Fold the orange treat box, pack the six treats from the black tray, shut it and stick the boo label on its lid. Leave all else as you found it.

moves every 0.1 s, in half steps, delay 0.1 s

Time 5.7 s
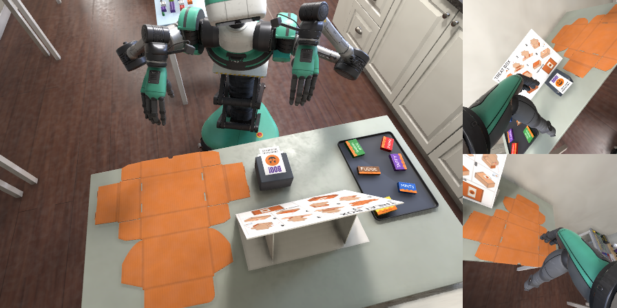C559 R443664395501600501482501402096t515488623i521606624m504606625r487607622l472604602e401667467 L548656407500600500519500598096t515512623i521394624m504394625r487393622l472396602e610670448

hold
R500492503 L500494503
R501480504e498474511 L501480504e502482506
R501464504498500501500e500452520 L501464504498500501500e501466512
R502450506e500438524 L502452506e500456514
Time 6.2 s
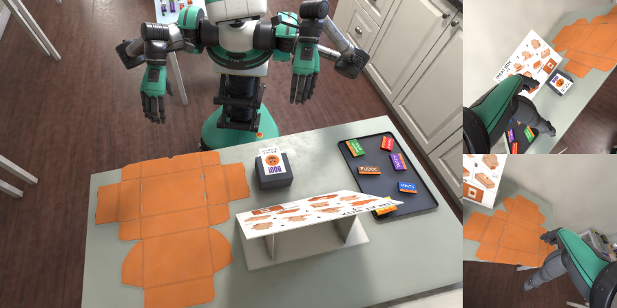C559 R443661395501600501482501402096t515488623i521606624m504606625r487607622l472604602e401665468 L548653407500600500519500598096t515512623i521394624m504394625r487393622l472396602e609668448

R502446506e506440518 L500448507e491458504
R500456503e505452514 L501458502499500498500e488468501
R500464497499500498500e505456514 L500464497e492470503
R500470497e503460515 L500470497e496470508
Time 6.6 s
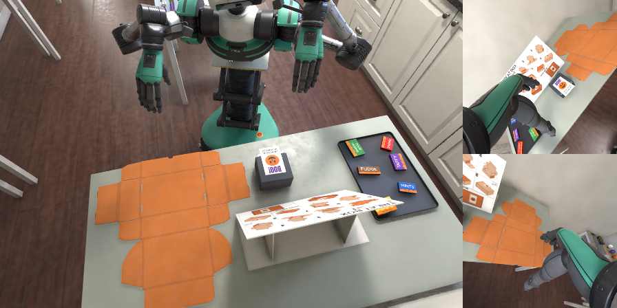C559 R443649396501600500482500402096t515488623i521606624m504606625r487607622l472604602e402649473 L549642408500600498519502598096t515512623i521394624m504394625r487393622l472396602e608658450

R500464500e505454514 L500464503e497464510
R501460502e505452514 L500460503e497462510
R500466503e505458511 L500466500e496468508
R499464498e507454513 L499464498e495466506
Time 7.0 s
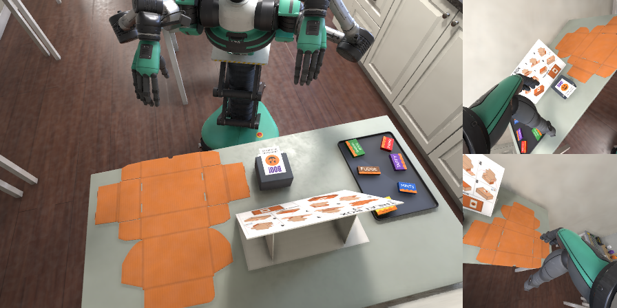C559 R443641396501600499482500402096t515488623i521606624m504606625r487607622l472604602e403640476 L549634408500600498519502598096t515512623i521394624m504394625r487393622l472396602e607650451

R500464497e507454513 L499464498e495466506
R500468500e505458511 L500468500e496468508
R499464498500500500500e505454511 L500464500e496466508
R499464498e507454510 L499464498e493466505
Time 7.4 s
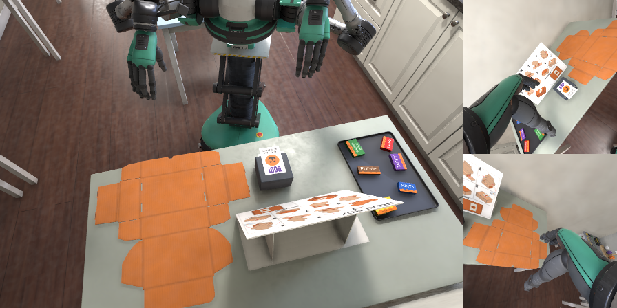C559 R443633396501600500482500402096t515488623i521606624m504606625r487607622l472604602e404629478 L548626408500600498519502598096t515512623i521394624m504394625r487393622l472396602e605642453

R500472500e506464508 L500472497e493474505
R500478497500500500500e504464509 L499478496502500499500e499474508
R499486496e501468509 L499484498e501476509
R499498498 L499496498
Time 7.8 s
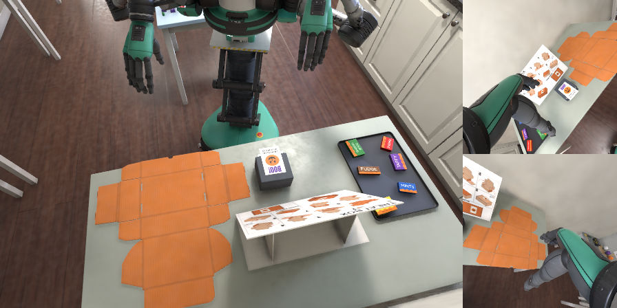C559 R443629395501600500482500402096t515488623i521606624m504606625r487607622l472604602e405623480 L548621407500600499519501598096t515512623i521394624m504394625r487393622l472396602e605638454

R500502500502500499500
hold
hold
L501496502
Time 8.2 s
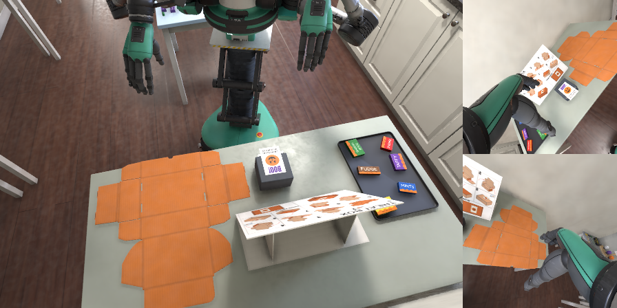C559 R443629395501600501482501402096t515488623i521606624m504606625r487607622l472604602e405622480 L548622407500600499519500598096t515512623i521394624m504394625r487393622l472396602e605637454

B500499500
B502495502
B504489505
R493500497500500500500 B507482508
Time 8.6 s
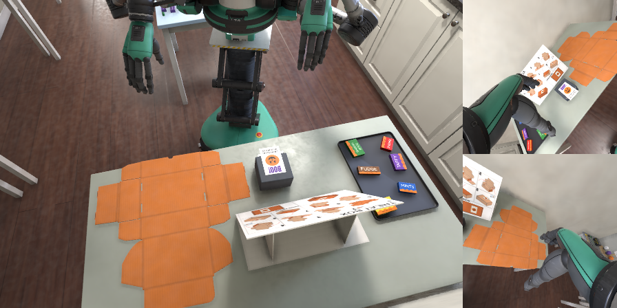C559 R442629395501600501482501402096t515488623i521606624m504606625r487607622l472604602e403622479 L548621407500600499518501598096t515512623i521394624m504394625r487393622l472396602e603637455

B509475510
R493500500 B512468513
B515462516
B517457518
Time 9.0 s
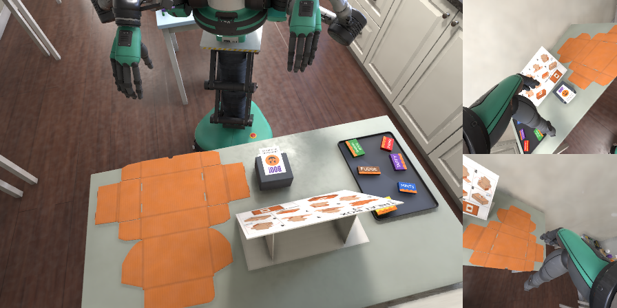C559 R434629390501600501486501401096t515488623i521606624m504606625r487607622l472604602e395621475 L539621406500600499515501599096t515512623i521394624m504394625r487393622l472396602e595637455

B519452520
B521447522
B522443524
B523439525
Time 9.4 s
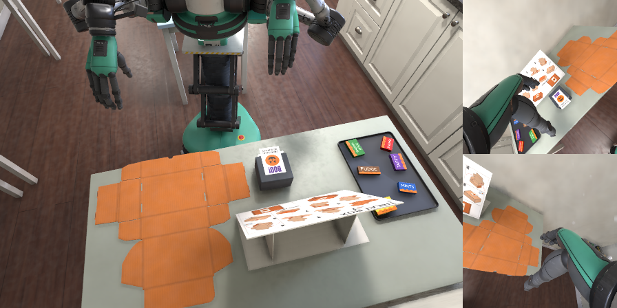C559 R419629379501600501493501400096t515488623i521606624m504606625r487607622l472604602e371621460 L522621403500600499508501600096t515512623i521394624m504394625r487393622l472396602e573637456

B525437527
B526435528
B526434527
B526433527
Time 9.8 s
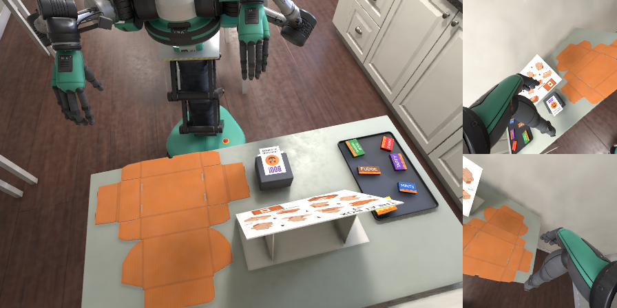C559 R404629368501600501500501400096t515488623i521606624m504606625r487607622l472604602e354621447 L505621399500600499501501600096t515512623i521394624m504394625r487393622l472396602e555637456

B527434528
B526435528
B525437526
B524440525
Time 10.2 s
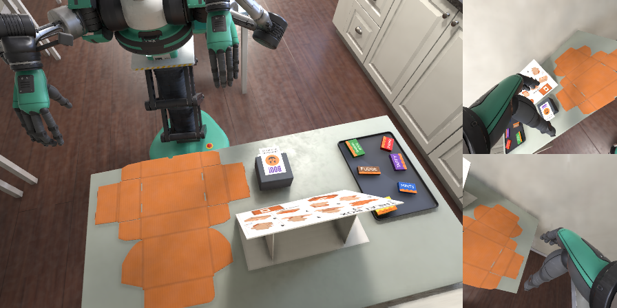C559 R386629351501600501509501400096t515488623i521606624m504606625r487607622l472604602e326621423 L484621392500600499491501600096t515512623i521394624m504394625r487393622l472396602e526637453

B522443524
B520447522
B519452520
B517457518
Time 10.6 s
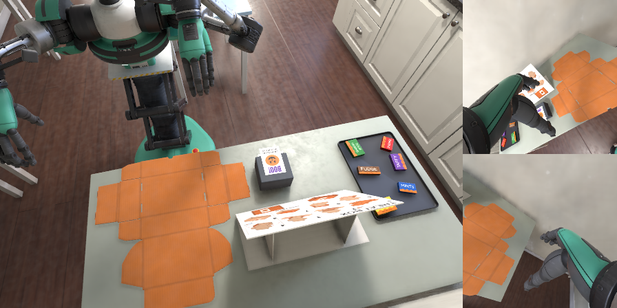C559 R374629338501600501516501401096t515488623i521606624m504606625r487607622l472604602e310621405 L469621385501600499485501599096t515512623i521394624m504394625r487393622l472396602e507637449

B514463516
B512469513
B509475510
B507482507
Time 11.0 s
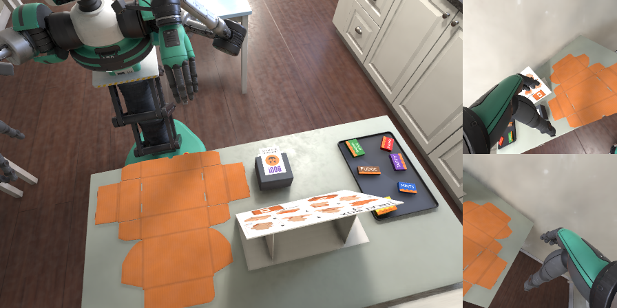C559 R367629330501600501520501402096t515488623i521606624m504606625r487607622l472604602e301621395 L460621381501600500481501598096t515512623i521394624m504394625r487393622l472396602e495637446

B504489505
hold
hold
hold
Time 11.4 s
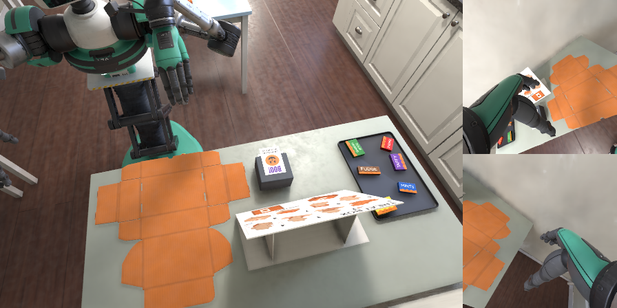C559 R366629328501600501521501402096t515488623i521606624m504606625r487607622l472604602e299621392 L459621380501600499480501598096t515512623i521394624m504394625r487393622l472396602e493637445

hold
Ri501500500r500489501l500498501
Ri502500500m501500500r500458494l502476507
Ri502500500m502500500r502437467l506446496
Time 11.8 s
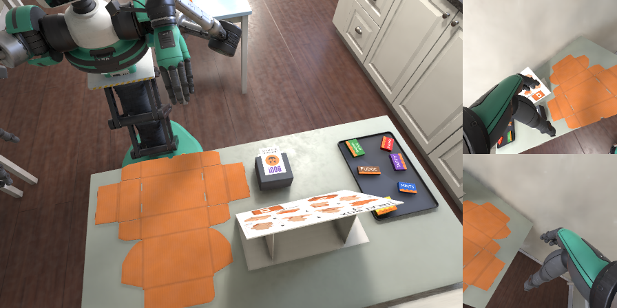C559 R366629328501600501521501402096t515488623i522605624m504606625r487590622l472598605e299621392 L459621380501600499480501598096t515512623i521394624m504394625r487393622l472396602e493637445

Rm502500500r503449447l507439468
Rr502476456l505461455
Rl501489465
Rr500500496l500501484
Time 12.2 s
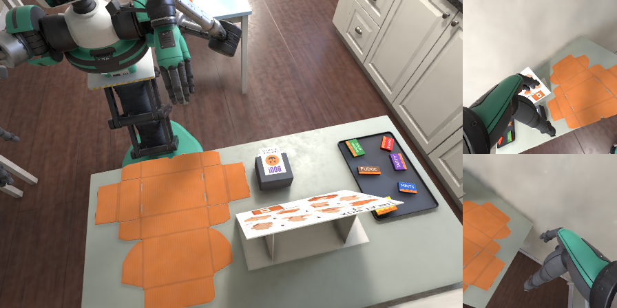C559 R367629328501600501521501402096t515488623i523606624m506606625r490539571l479538566e299621392 L459621380500600499480501598096t515512623i521394624m504394625r487393622l472396602e493637445

Rr500500498l500501494
Rr500501496l501500497
Li501500500r500511501l500502501
Rr500500498 Li502500500m501500500r500542494l502524507
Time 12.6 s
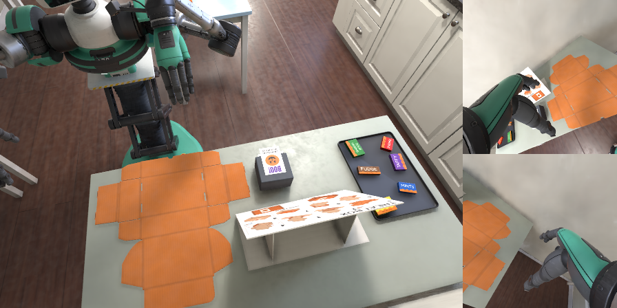C559 R366629328501600501521501402096t515488623i523606624m506606625r490540567l479539560e299621392 L459621380500600499480501598096t515512623i521394624m504394625r487393622l472396602e493637445

Rr500500499 Li502500500m502500500r502563467l506554496
Lr503551448l507561468
Ll505539455
Ll501511465
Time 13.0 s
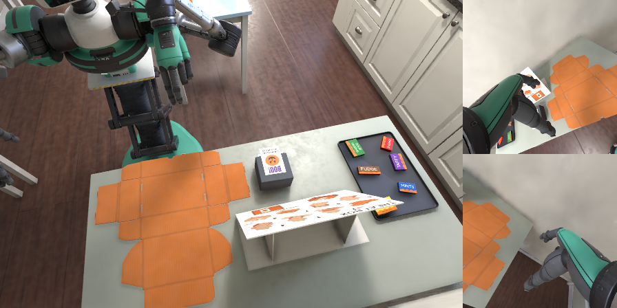C559 R366629328501600501521501402096t515488623i523606624m506606625r490540566l479539560e299621392 L459621380500600499480501598096t515512623i523394624m506394625r490460575l479462577e493637445

Ll500499484
Lr500500495l500499494
R501500502 Ll501500497
R508500501501500494500
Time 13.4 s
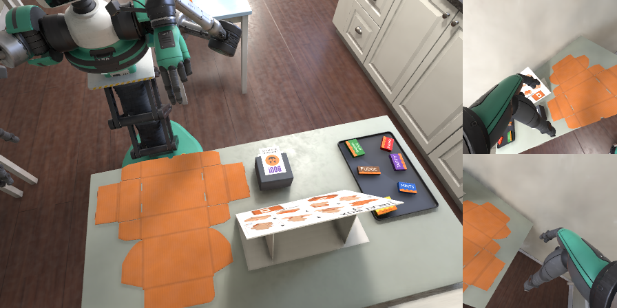C559 R367629328501600501521501402096t515488623i523606624m506606625r490540566l479539560e299621392 L459621380500600499480501598096t515512623i523394624m506394625r490460567l479461561e493637445

R521502502504500485500
R536504502505500477500
R547504503508502467500
R559500507513504456500
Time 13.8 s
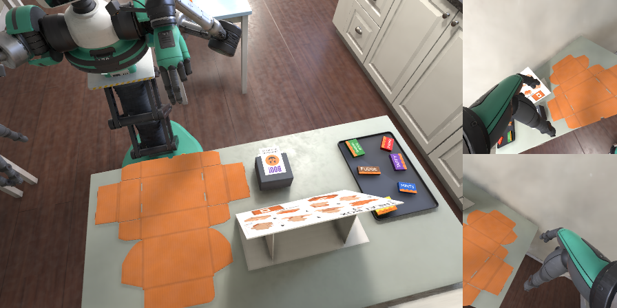C559 R375630329518598505521502402096t515488623i523606624m506606625r490540566l479539560e300624391 L459621380500600499480501598096t515512623i523394624m506394625r490460566l479461560e493637445

R569496510516504447500
R574488511522506438500
R578476513530508429500
R574462514539510420500
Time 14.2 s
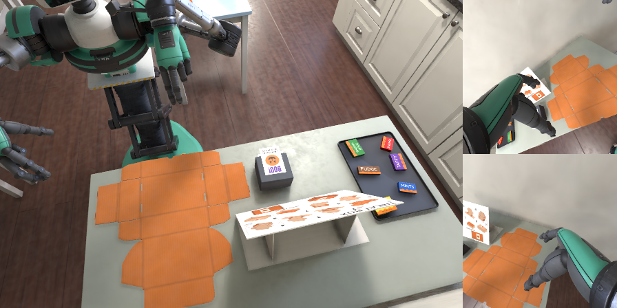C559 R392626332559578519518510402096t515488623i523606624m506606625r490540566l479539560e301632390 L459621380500600499480501598096t515512623i523394624m506394625r490460566l479461560e493637445

R564446511548512412500
R547432503559514404500
R523420491570514398500
R493412473581514393500
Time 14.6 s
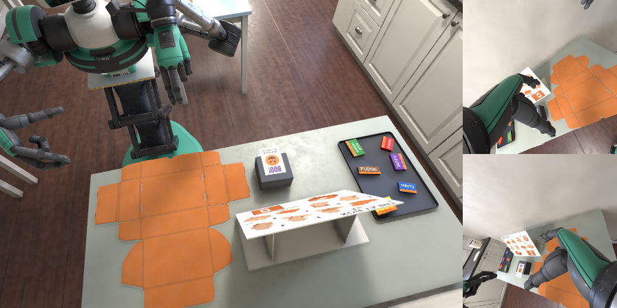C559 R404609333595510531525538411096t515488623i523606624m506606625r490540566l479539560e303645389 L459621380500600499480501598096t515512623i523394624m506394625r490460566l479461560e493637445

R455414451590512389500
R421426431596508383500
R405446423597502381500e508574519
R417470429587496388500e514562517
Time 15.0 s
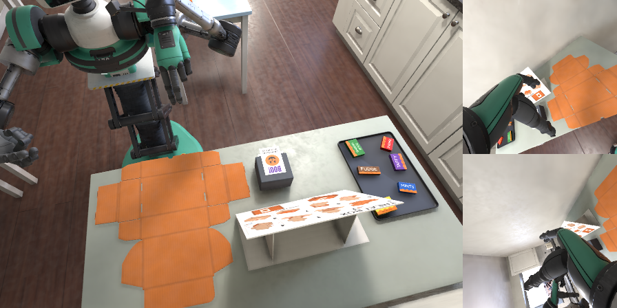C559 R389590318565424498563555445096t515488623i523606624m506606625r490540566l479539560e305660392 L459621380500600499480501598096t515512623i523394624m506394625r490460566l479461560e493637445

R454488449572494402500e525550511
R499504471563492416500e537540508
R535516487558490427500e547528503
R555532498557492435500e548522502
